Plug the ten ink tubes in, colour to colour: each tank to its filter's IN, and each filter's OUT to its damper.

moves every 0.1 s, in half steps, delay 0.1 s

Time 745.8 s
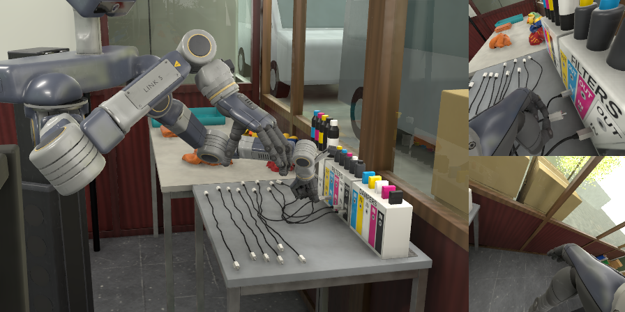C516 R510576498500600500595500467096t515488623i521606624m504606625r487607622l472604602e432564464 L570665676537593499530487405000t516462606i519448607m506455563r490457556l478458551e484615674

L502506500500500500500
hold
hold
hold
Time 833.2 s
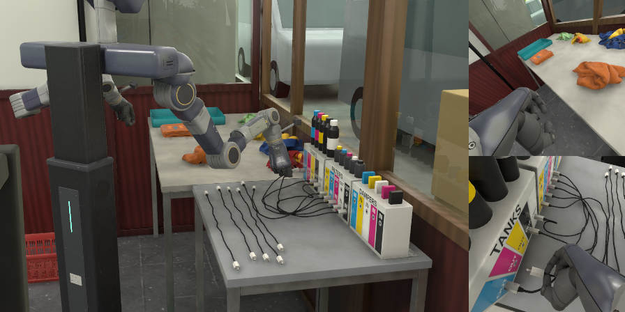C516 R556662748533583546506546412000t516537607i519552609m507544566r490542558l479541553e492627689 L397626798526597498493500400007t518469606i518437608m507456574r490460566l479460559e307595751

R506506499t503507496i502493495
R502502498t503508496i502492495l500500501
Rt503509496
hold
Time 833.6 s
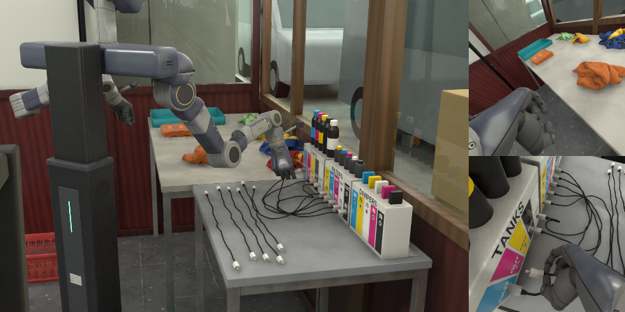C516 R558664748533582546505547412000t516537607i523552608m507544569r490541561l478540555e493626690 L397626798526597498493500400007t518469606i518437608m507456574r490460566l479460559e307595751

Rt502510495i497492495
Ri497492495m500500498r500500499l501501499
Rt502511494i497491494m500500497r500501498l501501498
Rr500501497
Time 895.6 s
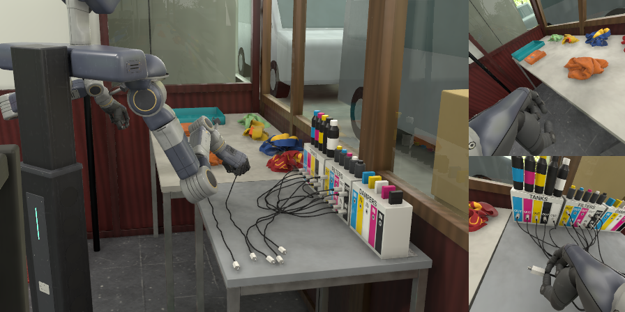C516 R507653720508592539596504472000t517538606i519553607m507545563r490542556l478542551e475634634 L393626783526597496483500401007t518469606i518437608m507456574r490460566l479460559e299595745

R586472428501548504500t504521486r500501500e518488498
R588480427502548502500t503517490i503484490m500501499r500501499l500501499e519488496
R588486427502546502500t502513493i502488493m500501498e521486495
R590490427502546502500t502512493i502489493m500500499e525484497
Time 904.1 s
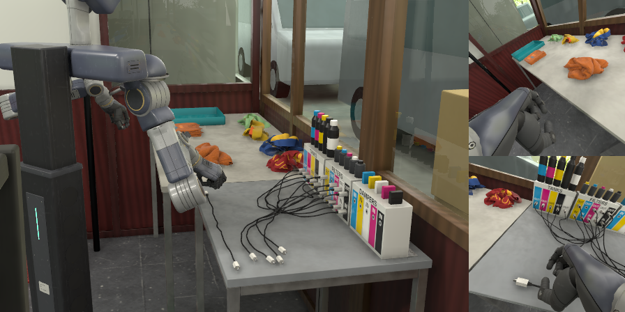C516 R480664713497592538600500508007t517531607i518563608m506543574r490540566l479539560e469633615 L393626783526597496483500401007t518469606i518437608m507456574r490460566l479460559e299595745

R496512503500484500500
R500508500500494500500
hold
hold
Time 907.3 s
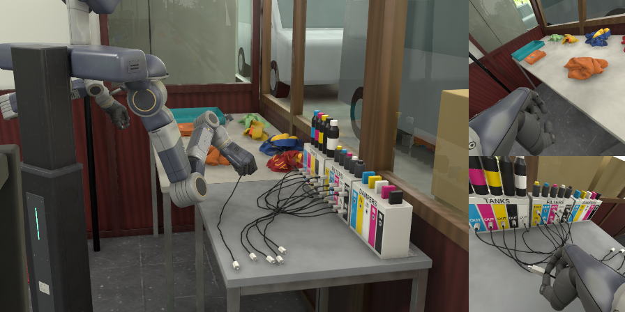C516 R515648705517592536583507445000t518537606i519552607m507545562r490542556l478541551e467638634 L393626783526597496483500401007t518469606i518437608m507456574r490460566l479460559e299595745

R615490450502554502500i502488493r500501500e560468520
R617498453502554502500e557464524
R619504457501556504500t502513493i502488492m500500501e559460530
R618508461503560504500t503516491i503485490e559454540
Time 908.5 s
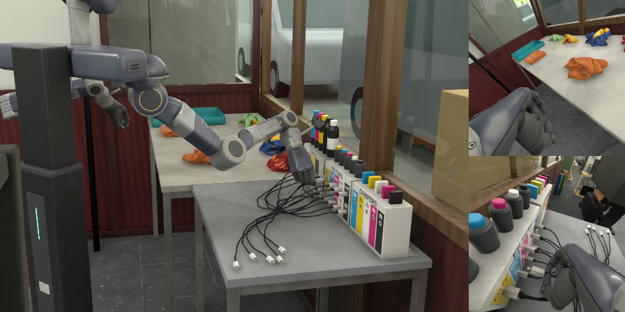C516 R569652688534593514506512401000t517538606i519552608m507545563r490543555l478542550e496615653 L393626783526597496483500401007t518469606i518437608m507456574r490460566l479460559e299595745

Rt503513493i503488493m500500499
R498500498l501500500
Ri503488492m500500501r500500501l501499501
hold
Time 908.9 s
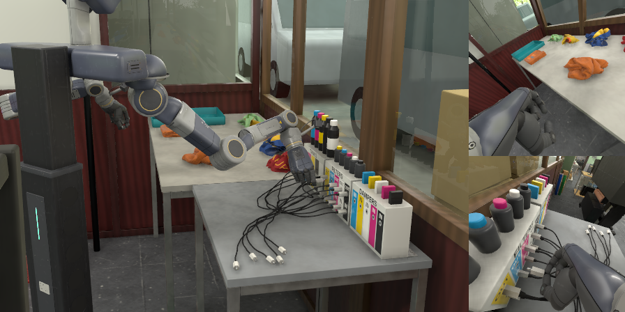C516 R569652688535593514506512401000t517537607i519552608m507545561r490544555l478543550e496615653 L393626783525597496483500401007t518469606i518437608m507456574r490460566l479460559e299595745

hold
R514500500499504510500
R526502501498508518500
R522500503500506514500t503515492i503486491
R512500502t503514492i503487491
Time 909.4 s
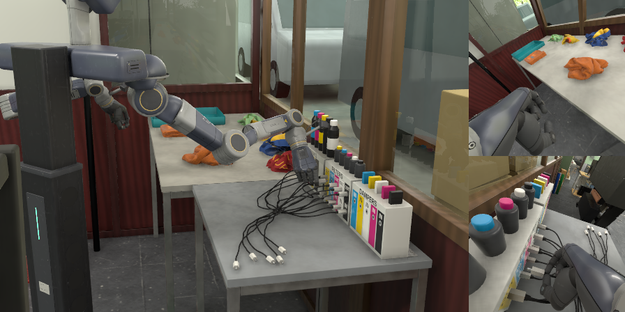C516 R572653688529595512503511401000t517537607i519552608m507545562r490544556l478542550e499609657 L393626783526597496483500401007t518469606i518437608m507456574r490460566l479460559e299595745

R506498499i503488492
R504496499500500498500
R506498499
R506498501
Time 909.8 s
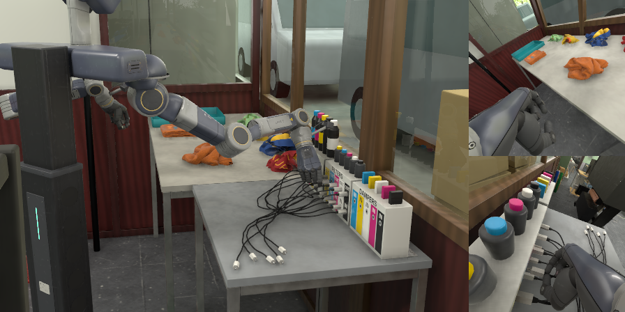C516 R574653688527596512501512401000t517537607i519552608m507545562r490544556l478542550e500606660 L393626783526597496483500401007t518469606i518437608m507456574r490460566l479460559e299595745

R506498503500500498500
R508496501501500494500t503516491i503485490
R508494499501500494500t504519488i504483487
R510494499501500494500t504521486i504481485
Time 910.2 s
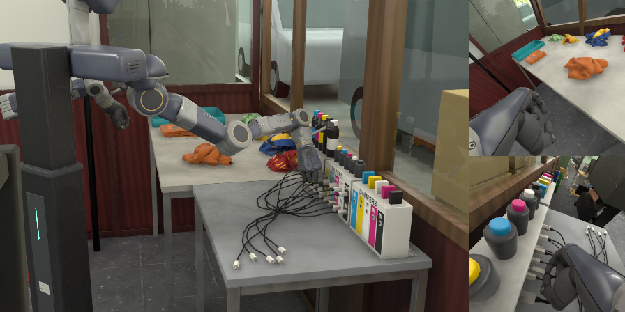C516 R575653689528595512501512401000t516537606i519552608m507545562r490544556l478542550e500605660 L393626783526597496483500401007t518469606i518437608m507456574r490460566l479460559e299595745

R512494502501500494500t505523484i505479483
R512494502501500494500t506525482i506477481
R510494501503500494500t506525481i506476480
hold
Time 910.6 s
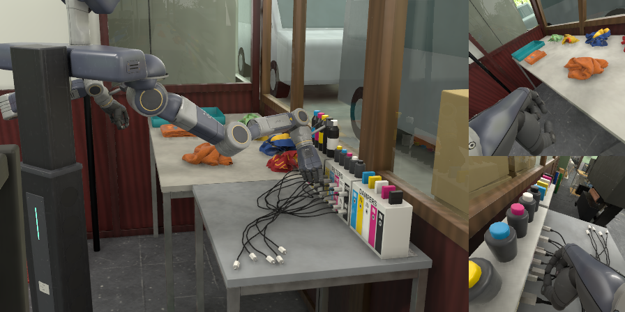C516 R576652689531594512501512401000t515538606i519553608m507545562r490544556l478542550e500606660 L393626783526597496483500401007t518469606i518437608m507456574r490460566l479460559e299595745

hold
R510496501
R512496502501500496500
R514494502501500492500
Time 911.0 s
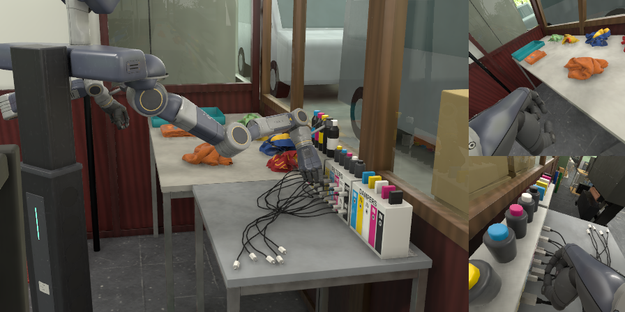C516 R576652689532594512501513401000t515539606i519553608m507545562r490544556l478542550e500606660 L393626783526597496483500401007t518469606i518437608m507456574r490460566l479460559e299595745

R518494504501498490500
R522494505504500488500
R526492505504500488500
R528490506
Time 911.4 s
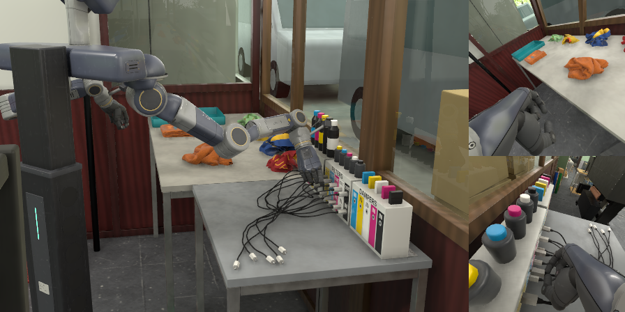C516 R576652689537592512500513401000t515539606i519553608m507545562r490544556l478542550e499607659 L392626783526597496483500401007t518469606i518437608m507456574r490460566l479460559e299595745

R531490508
R527490508
R531488508
R531488506
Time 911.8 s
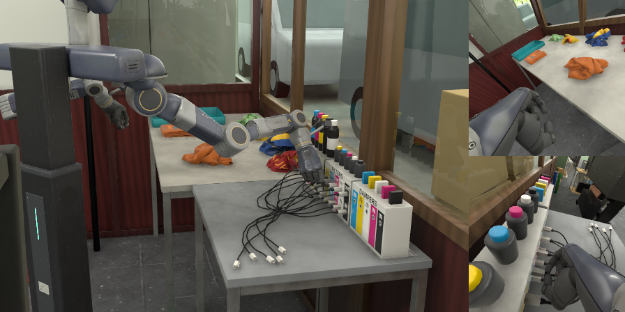C516 R577653689538592512500513401000t515539606i519553608m507545562r490544556l478542551e500606660 L392626783526597496483500401007t518469606i518437608m507456574r490460566l479460559e299595745

hold
hold
R512490500
R497492496t507524481m500500501
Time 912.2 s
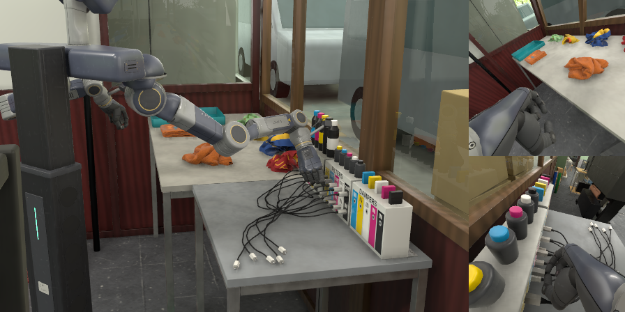C516 R577653689538592512500513401000t515539606i519554608m507545562r490544556l478542551e500606661 L392626783526597496483500401007t518469606i518437608m507456574r490460566l479460559e300595745

R495492495t505518487i504482486m500500502r500499502l500499501
R494492497t504504495i501497495m500498507r500498506l501499503
Rt503494500i499508499m499498510r500496507l501498507
Rt503492502i499510500m500499505r500498507l500498505
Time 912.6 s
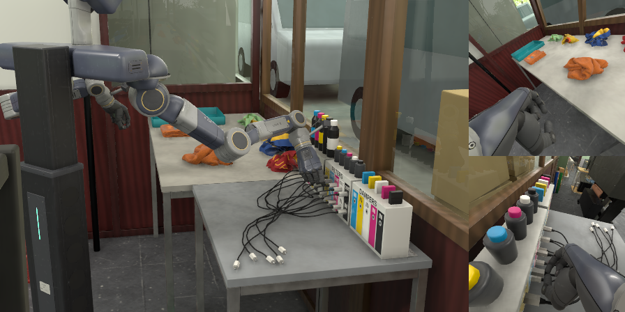C516 R577652689539591513501514401000t515538606i519553608m507545565r490542558l478541552e499609658 L394626783525597496483500401007t518469606i518437608m507456574r490460566l479460559e300595745

R497494496t502492502i499510501m500500502r500499505l500499503
Rt501494501i499504501m500500502r500500502l500500502
Rt500498499m500500504r500500502
Rt500501499i500499500l500500502
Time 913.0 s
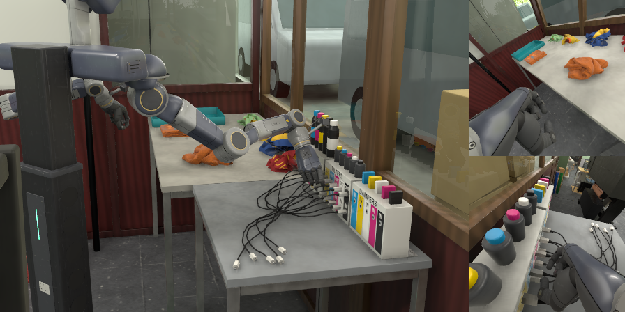C516 R577651689540591514501514401009t518530608i518564608m506543571r490540565l478539557e499610657 L393626783526597496483500401007t518469606i518437608m507456574r490460566l479460559e299595745

Rt499502499
R496496499
R484484496
R472472494500498500500l501500501
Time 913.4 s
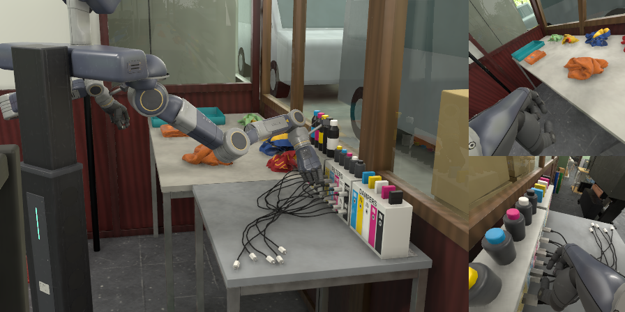C516 R577652689540591513501514401008t518531607i518563608m507543574r490540566l478539559e499610657 L393626783525597496483500401007t518469606i518437608m507456574r490460566l479460559e299595745

R460462497498486500500
R448454499496470498500e486532456
R433448503494452497500e481536443
R423444506494440499500t500495500i499504500e477536443
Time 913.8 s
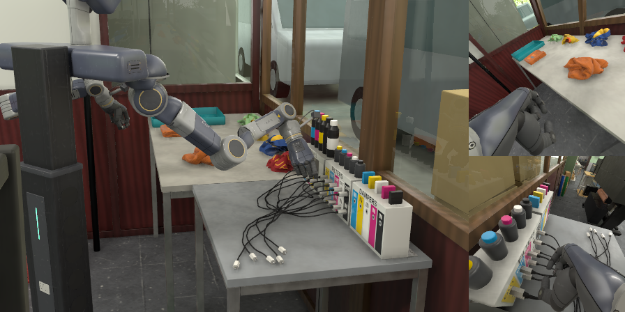C516 R568644689539591517513513402007t517531606i518563608m507543574r490540566l479539560e496615651 L393626783525597496483500401007t518469606i518437608m507456574r490460566l479460559e299595745

R414442511492436499500t499487502i498512500e476532449
R409444516492434499500t497483505i497518505e479524457
R407446520492434499500t498486505e484516466
R406446522492434499500t499492503e489508472
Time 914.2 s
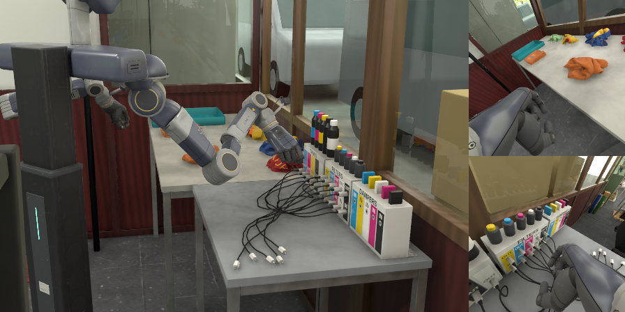C516 R550632692529591528556507418024t516520608i516574609m507544574r490540566l479539560e491622639 L393626783526597496483500401007t518469606i518437608m507456574r490460566l479460559e299595745

R406448524492434499500t500496501e495504479
R406454524492434499500e500500484
R410460525492434499500e504496488
R416464525494436499500e507492493
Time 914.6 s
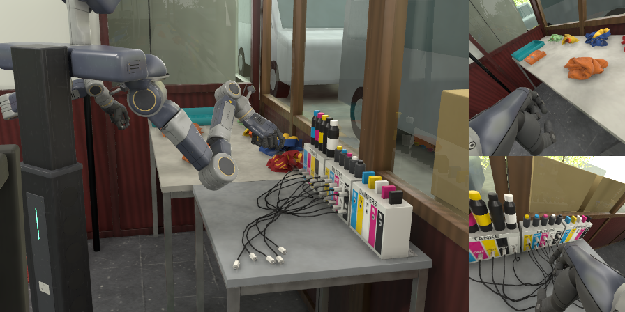C516 R529621697515593533589502454036t515512611i515582613m507544574r490540566l479539560e489624634 L393626783526597496483500401007t518469606i518437608m507456574r490460566l479460559e299595745

R422470524494436499500
R430476523492434499500
R443484521492434499500
R454494516494436499500e499498480
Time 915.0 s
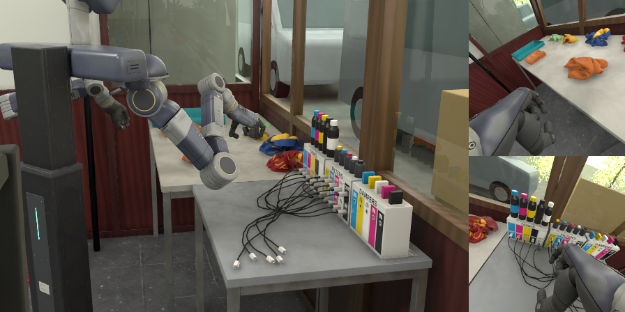C516 R511614703500595532600499501036t515512611i515582613m507544574r490540566l479539560e490622632 L393626783526597496483500401007t518469606i518437608m507456574r490460566l479460559e299595745

R468502512496444499500e495500475
R481506508496456499500
R489510505498468500500
R496510501498480500500
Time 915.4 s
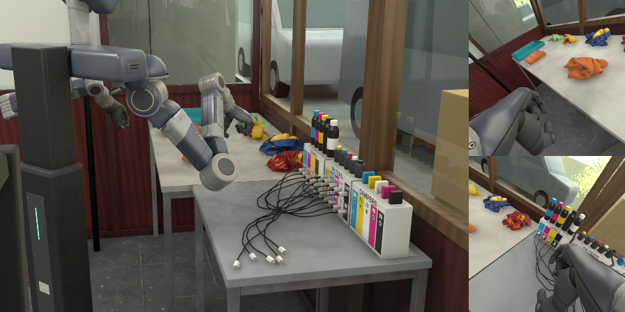C516 R503615706489596525591500542036t515512611i515582613m507544574r490540566l479539560e490622628 L393626783526597496483500401007t518469606i518437608m507456574r490460566l479460559e299595745

R500508500498490500500
R500504498
hold
R498500498
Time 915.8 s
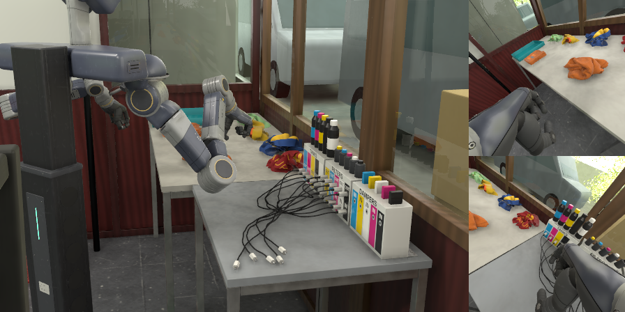C516 R503616706487597522586500551036t515512611i515582613m507544574r490540566l479539560e488623627 L393626783526597496483500401007t518469606i518437608m507456574r490460566l479460559e299595745

hold
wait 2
B500499496
B501497490
B502495482
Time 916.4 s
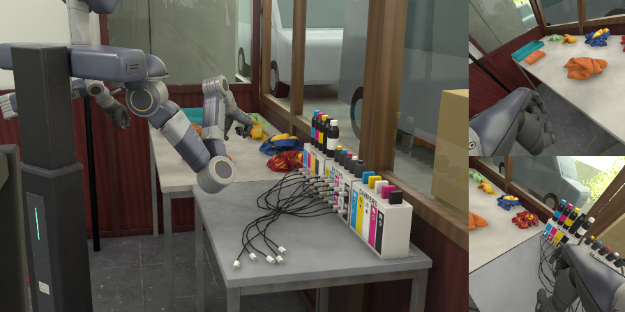C516 R503616705487597522587500550036t515512611i515582613m507544574r490540566l479539560e488624626 L394626783526597496482500402007t518469606i518437608m507456574r490460566l479460559e300595745

B502493474
B502492467
B503490460
B504488454
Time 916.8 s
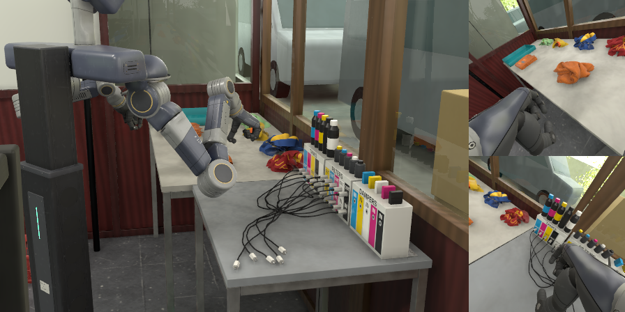C516 R511617694489597523591500542036t515512611i515582613m507544574r490540566l479539560e489624618 L409626780525597493474500403007t518469606i518437608m507456574r490460566l479460559e310595750

B504486448
B504485442
B505484437
B505482432
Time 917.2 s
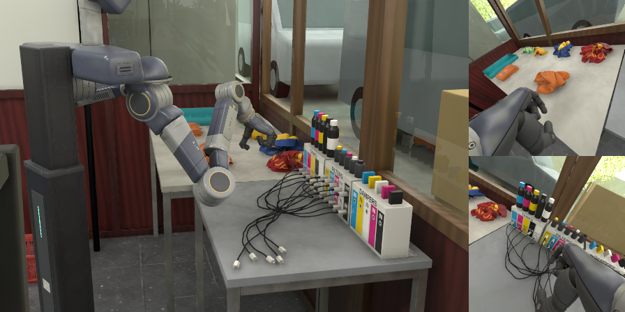C516 R520617674493597525596500529036t515512611i515582613m507544574r490540566l479539560e488624600 L432626774524597490461500408007t518469606i518437608m507456574r490460566l479460559e332595758

B505481428
B505480425
B506480422
B506479420
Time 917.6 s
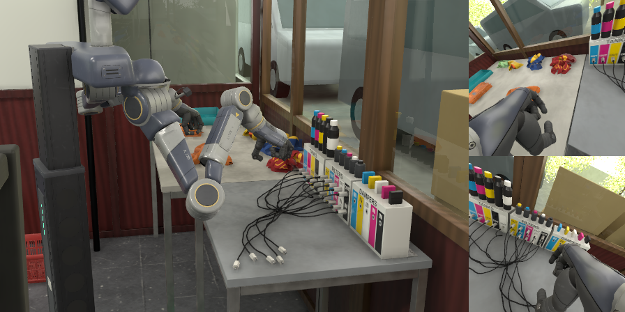C516 R530617636499597526600500505036t515512611i515582613m507544574r490540566l479539560e482624575 L469626755521597484439500421007t518469606i518437608m507456574r490460566l479460559e364595764

B505479418
B505478417
B506478417
B506479418
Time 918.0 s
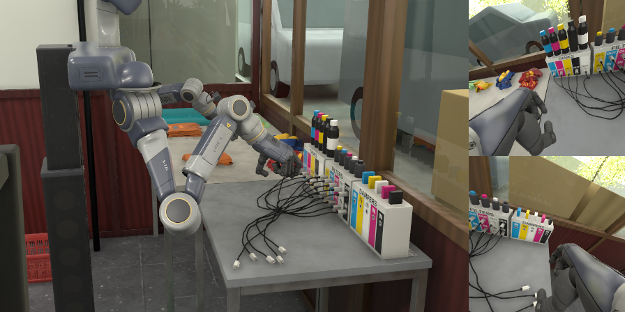C516 R531617596505597525598500480036t515512611i515582613m507544574r490540566l479539560e468624550 L501626726516597480421500438007t518469606i518437608m507456574r490460566l479460559e401595762

B505479419
B505479421
B506480424
B505481427
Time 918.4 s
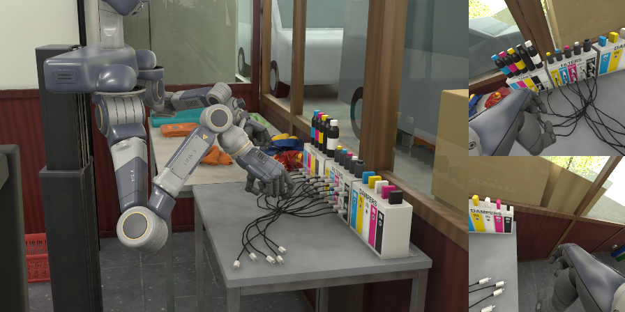C516 R521617558511597523590500456036t515512611i515582613m507544574r490540566l479539560e449624528 L524626692511597477409500459007t518469606i518437608m507456574r490460566l479460559e437595751

B505482431
B505484436
B504485441
B504486446
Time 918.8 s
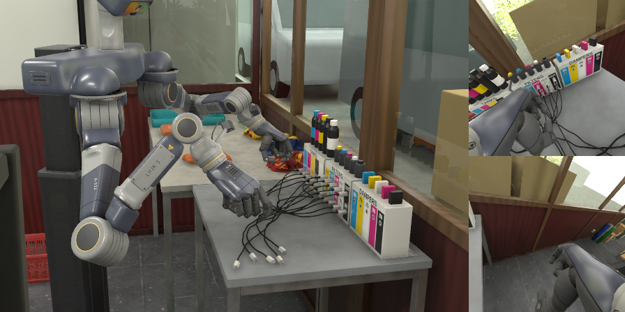C516 R507617529516597521579500439036t515512611i515582613m507544574r490540566l479539560e430624514 L537626659506597475402500479007t518469606i518437608m507456574r490460566l479460559e464595734

B504487452
B503489459
B502491465
B502493472
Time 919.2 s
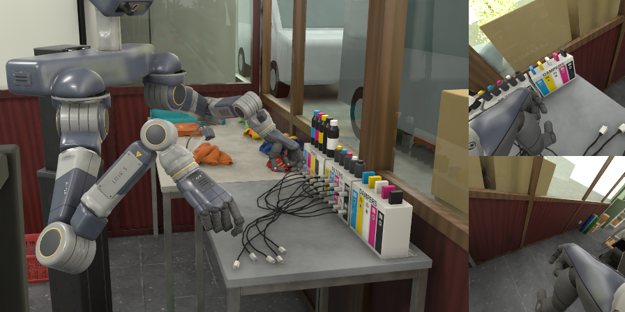C516 R493617511519597518570500428036t515512611i515582613m507544574r490540566l479539560e414624507 L541626636502597474400500493007t518469606i518437608m507456574r490460566l479460559e481595719

B502495480
B501497488
B501499494
hold
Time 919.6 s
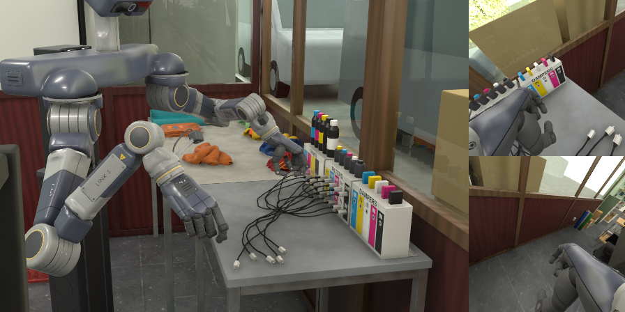C516 R487617505520597517566500425036t515512611i515582613m507544574r490540566l479539560e407624505 L542626627501597474400500498007t518469606i518437608m507456574r490460566l479460559e487595712

hold
hold
hold
hold
L493510495496492499500
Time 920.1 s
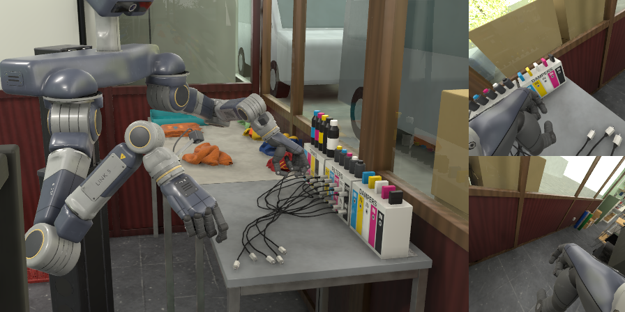C516 R487617505520597517566500425036t515512611i515582613m507544574r490540566l479539560e406624505 L543626627501597474400500498007t518469606i518437608m507456574r490460566l479460559e488595712

L487526488494482499500
L479554475494476499500
L470578464492476497500e494564465
L467588461492478497500e487566464
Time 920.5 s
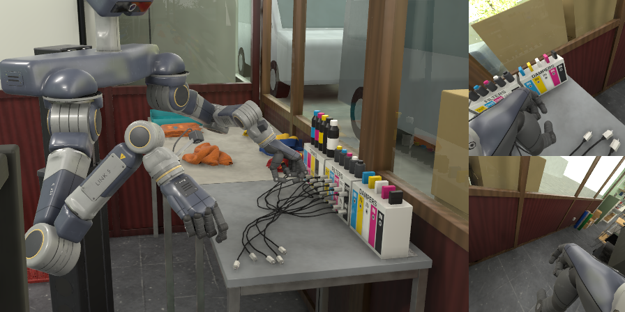C516 R487616505520597517566500425036t515512611i515582613m507544574r490540566l479539560e406624505 L540633624504596471401500487007t518469606i518437608m507456574r490460566l479460559e488602709

L470592466494480499500e481564463
L474594470494480499500e476558465
L479592477494482497500e474550468
L486578486496486498500e475538477
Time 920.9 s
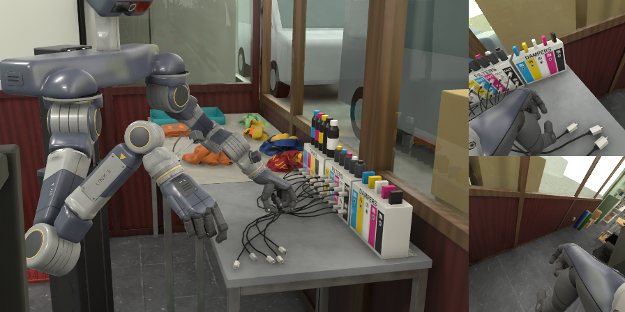C516 R487617505520597517566500424036t515512611i515582613m507544574r490540566l479539560e406624505 L534653616510594467404500472007t518469606i518437608m507456574r490460566l479460559e483615701

L491560493496488499500e480526483
L496536498
L498516502
L500504502500498500500
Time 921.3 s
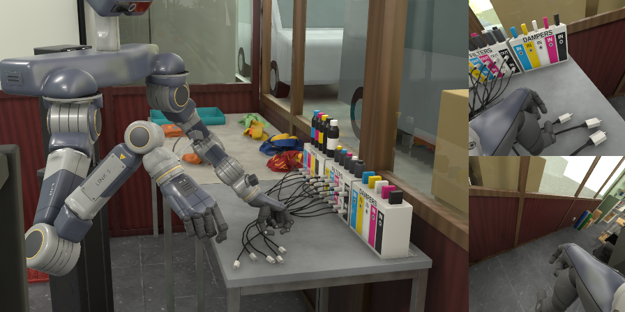C516 R487617505520597517566500424036t515512611i515582613m507544574r490540566l479539560e406624505 L532667613514593465407500463007t518469606i518437608m507456574r490460566l479460559e479622697

L500500502
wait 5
L500498502
hold
hold
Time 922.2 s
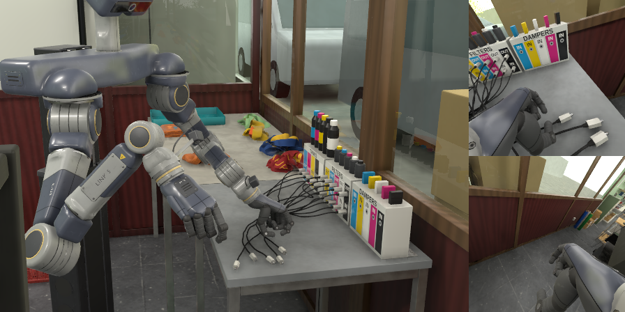C516 R487617505520597517566500424036t515512611i515582613m507544574r490540566l479539560e406624505 L533667613514593465407500463007t518469606i518437608m507456574r490460566l479460559e479622697

L498500502
L498502500
L502514484500496500500
L506528471498494500500
L503532476
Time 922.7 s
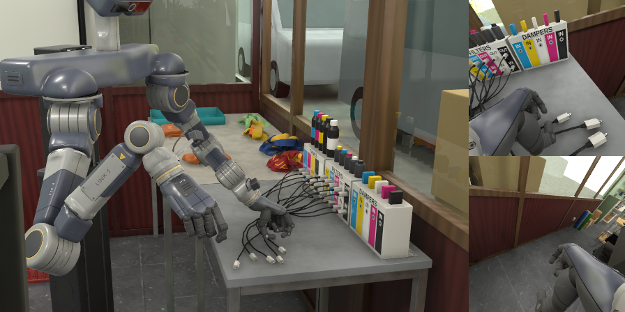C516 R487616505520597517566500424036t515512611i515582613m507544574r490540566l479539560e406624505 L533669611514593465408500461007t518469606i518437608m507456574r490460566l479460559e479623695

L501530490500498498500t500497500i500504500
L500522498t500496500i501505500
L498516500
L498510502t500497500i501505500
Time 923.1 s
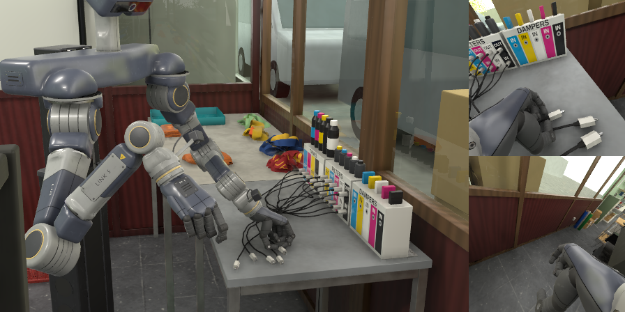C516 R487617505520597517566500425036t515512611i515582613m507544574r490540566l479539560e406624505 L534675609516593466409500460003t518466606i518440608m507456574r490460566l479460559e478626691

Li500505500
Li500505500
Lt500498498i501504498
Lt501487493i503513492m500500498r500499498l500500498
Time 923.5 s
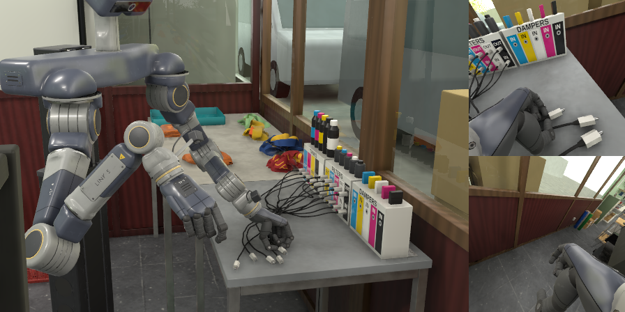C516 R487617505520597517566500424036t515512611i515582613m507544574r490540566l479539560e406624505 L534676609516593465409500460000t518465606i519445608m507456574r490460566l479460559e478627691

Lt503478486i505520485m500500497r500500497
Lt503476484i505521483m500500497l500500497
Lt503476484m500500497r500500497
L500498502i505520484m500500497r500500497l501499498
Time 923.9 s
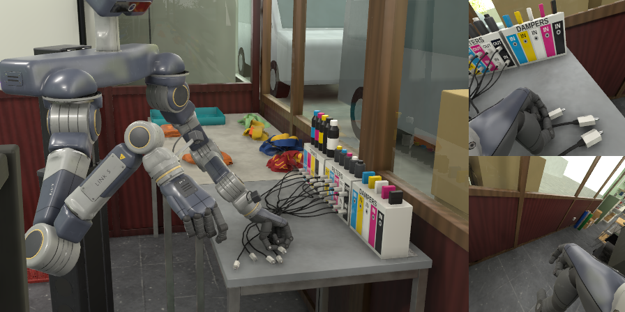C516 R487617505520597517566500424036t515512611i515582613m507544574r490540566l479539560e406624505 L534676609516593466409500460000t519462605i519448606m507456571r490460563l479460557e478627691

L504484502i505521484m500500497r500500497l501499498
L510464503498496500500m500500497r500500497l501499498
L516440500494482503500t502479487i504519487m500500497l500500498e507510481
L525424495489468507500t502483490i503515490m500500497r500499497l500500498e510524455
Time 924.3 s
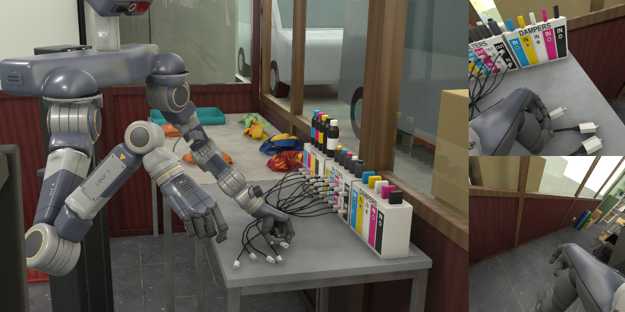C516 R487617505520597517566500425036t515512611i515582613m507544574r490540566l479539560e406624505 L536671609516592465410500457000t518462606i519448606m507456567r490460560l479459554e478627691

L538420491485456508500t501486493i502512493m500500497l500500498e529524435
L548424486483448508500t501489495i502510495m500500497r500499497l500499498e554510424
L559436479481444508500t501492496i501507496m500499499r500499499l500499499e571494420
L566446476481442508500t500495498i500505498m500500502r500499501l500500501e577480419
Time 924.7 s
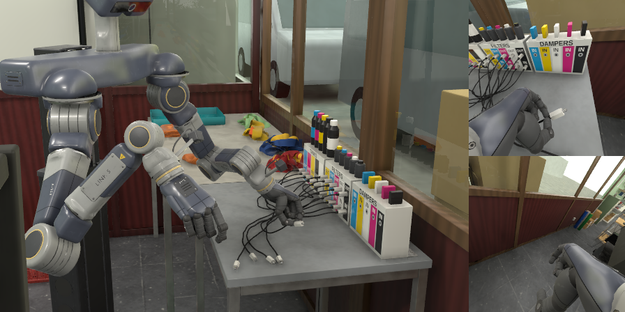C516 R487617505520597517566500424036t515512611i515582613m507544574r490540566l479539560e406624504 L545654606523589461430488429000t518462607i519448608m507456563r490459557l478459551e485630678

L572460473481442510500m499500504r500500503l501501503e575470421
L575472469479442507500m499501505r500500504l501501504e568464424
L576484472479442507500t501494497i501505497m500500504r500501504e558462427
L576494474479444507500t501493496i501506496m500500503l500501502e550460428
